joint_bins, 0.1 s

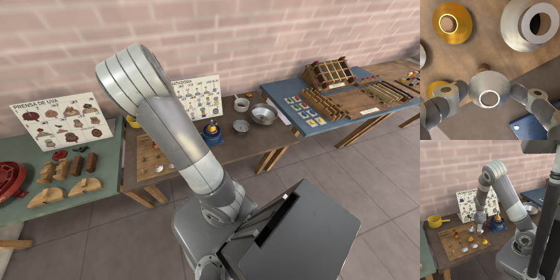R joints -21 28 -37 125 18 39 9, 486 -97 71, 2 -2 -100, 55 -83 3, 52, tips 0 -39 176, 30 99 175, 0 36 178, -30 97 175. Torso joints 700. Base. Camera -4 109 792, 45 -39 -80, -65 -76 0

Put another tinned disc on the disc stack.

126 122 119 126 118 137 128 61 128 128 128 128 127 128 128 128 128 128 128 128 128 128 128 128
